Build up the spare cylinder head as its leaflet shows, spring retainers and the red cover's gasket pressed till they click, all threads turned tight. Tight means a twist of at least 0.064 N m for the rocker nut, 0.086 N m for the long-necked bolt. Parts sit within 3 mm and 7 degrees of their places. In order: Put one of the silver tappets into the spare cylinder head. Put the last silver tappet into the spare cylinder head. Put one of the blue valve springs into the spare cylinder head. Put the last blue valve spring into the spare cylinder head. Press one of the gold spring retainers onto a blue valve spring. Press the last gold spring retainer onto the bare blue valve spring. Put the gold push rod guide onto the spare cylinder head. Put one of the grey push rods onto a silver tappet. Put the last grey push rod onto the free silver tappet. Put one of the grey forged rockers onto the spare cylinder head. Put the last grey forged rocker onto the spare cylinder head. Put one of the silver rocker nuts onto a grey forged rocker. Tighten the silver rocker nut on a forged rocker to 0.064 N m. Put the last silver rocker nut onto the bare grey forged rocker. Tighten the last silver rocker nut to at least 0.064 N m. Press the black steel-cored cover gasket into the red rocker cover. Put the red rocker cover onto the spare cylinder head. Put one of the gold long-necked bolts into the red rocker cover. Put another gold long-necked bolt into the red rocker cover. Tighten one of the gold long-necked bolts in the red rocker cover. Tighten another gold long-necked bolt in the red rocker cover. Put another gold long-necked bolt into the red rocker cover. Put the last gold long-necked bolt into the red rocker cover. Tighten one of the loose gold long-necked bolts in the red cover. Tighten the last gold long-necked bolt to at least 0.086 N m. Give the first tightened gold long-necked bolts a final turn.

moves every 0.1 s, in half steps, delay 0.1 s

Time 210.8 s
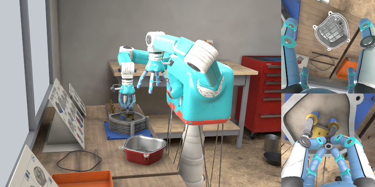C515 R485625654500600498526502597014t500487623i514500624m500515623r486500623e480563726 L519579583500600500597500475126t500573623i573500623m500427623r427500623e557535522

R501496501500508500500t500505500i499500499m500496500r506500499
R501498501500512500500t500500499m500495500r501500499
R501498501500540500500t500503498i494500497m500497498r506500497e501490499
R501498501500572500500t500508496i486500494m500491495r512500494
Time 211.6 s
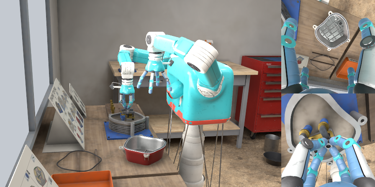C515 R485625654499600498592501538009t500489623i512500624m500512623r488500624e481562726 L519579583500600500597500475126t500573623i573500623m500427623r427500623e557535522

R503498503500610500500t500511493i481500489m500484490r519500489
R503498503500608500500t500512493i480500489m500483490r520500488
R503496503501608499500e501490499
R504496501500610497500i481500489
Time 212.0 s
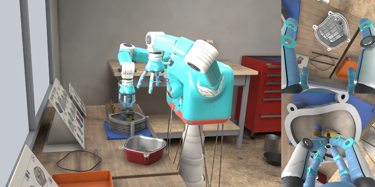C515 R484625654499600498591500458008t500490623i512500623m500512623r488500624e481559726 L519579583500600500597500475126t500573623i573500623m500427623r427500623e557535522

R504498501499608499500e503486497
R504498501500608500500
R503496500501608499500
R503496500500608497500
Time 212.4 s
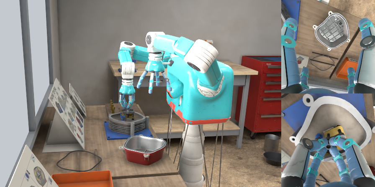C515 R485625654499600498531499405008t500490623i512500623m500512623r488500623e481556726 L519579583500600500597500475126t500573623i573500623m500427623r427500623e557535522

R503498500499608499500e503488497
R503498500500610500500
R503496500501610499500
R503498500501608499500e503486494
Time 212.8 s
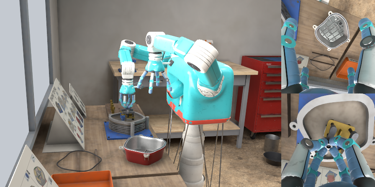C515 R485625654499600498451498413008t500490622i512500623m500512623r488500623e482554725 L519579583500600500597500475126t500573623i573500623m500427623r427500623e557535522

R503498500500608500500
R501496499500610500500
R500496500499608499500e506482494
R500498500500608500500
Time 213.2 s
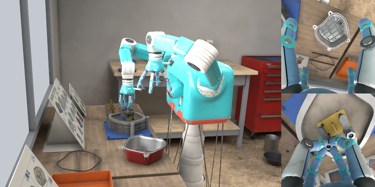C515 R485625654500600498403499476008t500490622i512500623m500512623r489500623e483550724 L519579583500600500597500475126t500573623i573500623m500427623r427500623e557535522

R500498500500610500500
R500496500500608500500
R500498500500608500500t500511494m500482489
R500498500500610500500e507478493
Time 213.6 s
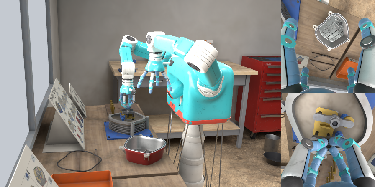C515 R485625654499600498417500555008t500490623i512500623m500512623r489500623e484548723 L519579583500600500597500475126t500573623i573500623m500427623r427500623e557535522

R500496503500610500500
R500498503500600500500
R500498503500562500500
R500498503500522500500
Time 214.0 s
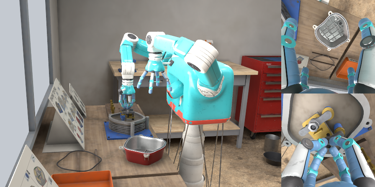C515 R485625654499600498470502595009t500490623i512500624m500512622r489500623e485544721 L519579583500600500597500475126t500573623i573500623m500427623r427500623e557535522

hold
hold
R500498503500496500500t500506497i490500495m500491495r510500495
R500498503500488500500t500499500i499500500m500499500r501500500
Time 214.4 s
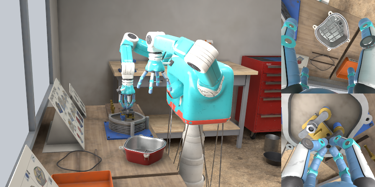C515 R485625654499600498471502596009t500490623i512500624m500512623r488500623e485544721 L519579583500600500597500475126t500573623i573500623m500427623r427500623e557535522

R500498503500452500500t500498500i501500500m500501500r499500500
R501498501500416500500t500498500i502500500m500503500r498500500
R501498501500398500500t500497499i503500499m500504499r497500499e496514504
R501498501501392501500t500496499i505500499m500505500r495500499
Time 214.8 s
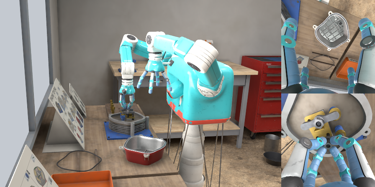C515 R485625654500600498426501567015t500486623i515500624m500515622r486500624e484547723 L519579583500600500597500475126t500573623i573500623m500427623r427500623e557535522

R503496500500392503500t500496500i504500500
R503496500499392501500m500502501r497500500
R500498500500392500500r499500500e496512504
R500498500501392501500
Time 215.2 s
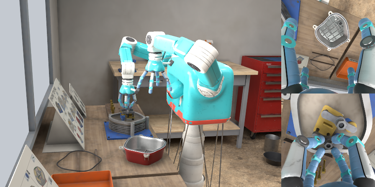C515 R485625654499600498400499492022t500482623i518500624m500518623r482500623e483550724 L519579583500600500597500475126t500573623i573500623m500427623r427500623e557535522

R501498499500392500500
R503498500500390500500
R503496500499390501500e497512503
R503498500500392503500
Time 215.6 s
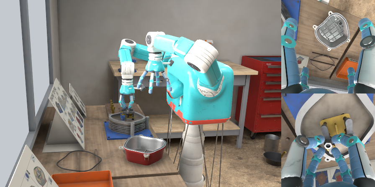C515 R485625654499600498438498421023t500482623i518500624m500518623r482500623e482553725 L519579583500600500597500475126t500573623i573500623m500427623r427500623e557535522

R501498499501392501500
R501498501500392500500
R501498501500392500500e499506504
R501496501500392503500
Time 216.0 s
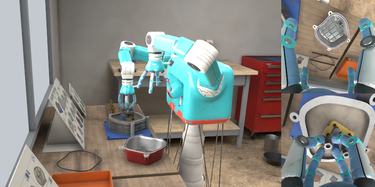C515 R485625654500600498515498401023t500482623i518500624m500518623r482500623e481556725 L519579583500600500597500475126t500573623i573500623m500427623r427500623e557535522

R501496499500390503500
R501498499500390500500
R501498499500392500500e499508501
R503498500499392501500
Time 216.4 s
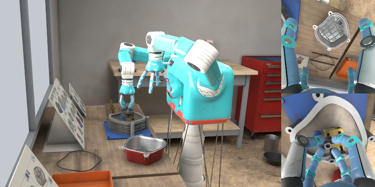C515 R485625654500600498583499444023t500482623i518500624m500518623r482500623e481559726 L519579583500600500597500475126t500573623i573500623m500427623r427500623e557535522

R503496500500392503500
R501496501500392503500
R501498501501392501500e499506501
R501498501500392500500
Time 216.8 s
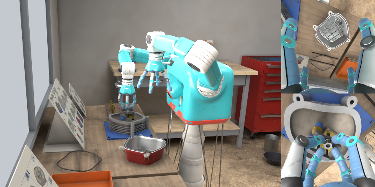C515 R485625654499600498597501523023t500482623i518500624m500518623r482500623e481561726 L519579583500600500597500475126t500573623i573500623m500427623r427500623e557535522

R501498499500392500500
R500498500499392501500e499510501
R501498501500390503500
R501496501500398503500
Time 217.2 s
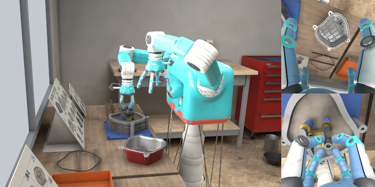C515 R485625654499600498549502587023t500482623i518500624m500518623r482500623e480563726 L519579583500600500597500475126t500573623i573500623m500427623r427500623e557534522

R503498500500438500500
R503498500500478500500
hold
hold
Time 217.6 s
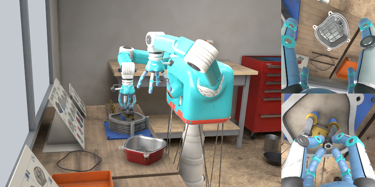C515 R485625654499600498523502597023t500482623i518500624m500518623r482500623e480564726 L519579583500600500597500475126t500573623i573500623m500427623r427500623e557534522

R500496500500504500500t500505500i495500500m500496500r504500500
R500498500500506500500i494500500m500495500r505500500
R501498501500508500500t500506500i494500500m500495500r505500500
R503498500500508500500t500505500i493500499m500494500r505500500
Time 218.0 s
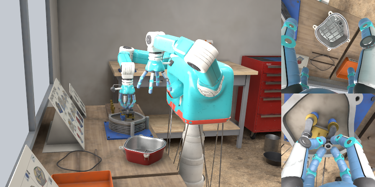C515 R485625654499600498527502596014t500486623i514500624m500514623r486500623e480564726 L519579583500600500597500475126t500573623i573500623m500427623r427500623e557534522

R503498500500506500500t500501500i493500499m500494500r505500500
R501498501500512500500i498500499m500499499r503500500e501492496
R501498501500538500500t500511494i484500491m500484491r514500492
R501498499499566499500t500521487i472500480m500472480r527500481
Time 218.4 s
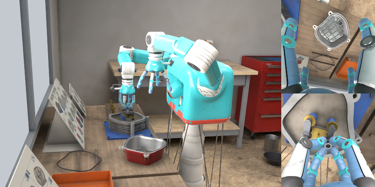C515 R485625654499600498541502591011t500488624i512500624m500512624r488500624e480562726 L519579583500600500597500475126t500573623i573500623m500427623r427500623e557535522

R501498499499586499500t500527481i464500469m500465471r534500470
R501496501500596500500t500520486i470500477m500472479r527500479
R503496500501600499500t500518488i473500481m500475482r525500482e501488499
R503496500501602499500
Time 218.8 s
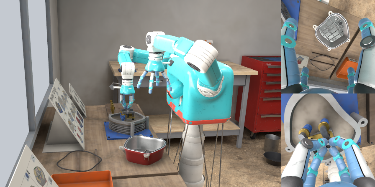C515 R485625654499600498590501544008t500489623i511500623m500511623r489500623e481561726 L519579583500600500597500475126t500573623i573500623m500427623r427500623e557535522

R503496500500602500500t500518489
R503496500500600500500
R503496500499600499500e503486497
R501496499499602499500
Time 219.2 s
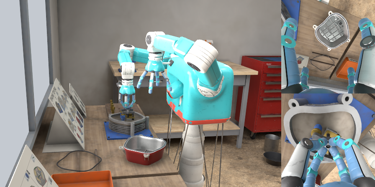C515 R485625654499600498595500469008t500489623i511500623m500511623r489500623e481559726 L519579583500600500597500475126t500573623i573500623m500427623r427500623e557535522

R503496500501602499500
R501496501501600499500t500519488i472500479m500473481r526500481
R500496500500600500500t500518488i473500481m500475482r525500482
R501496501500602500500e503484500
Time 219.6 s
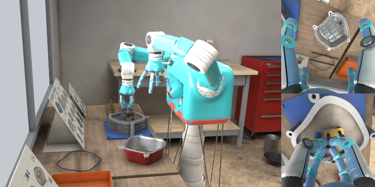C515 R485625654499600498547499412008t500489623i511500623m500511623r489500623e481558725 L519579583500600500597500475126t500573623i573500623m500427623r427500623e557535522

R501496501500602500500
R501496499500600500500
R500496500499600499500t500518489
R500496500499602499500e503488500
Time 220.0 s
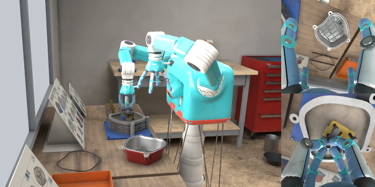C515 R485625654499600498473498404008t500489623i511500623m500511623r489500623e482555725 L519579583500600500597500475126t500573623i573500623m500427623r427500623e557535522

R501496501500602500500
R501496501501598499500t500520487i470500477m500472479r528500479
R500496500501580499500t500519488i472500479m500473481r527500480
R500496500500560500500e503488497
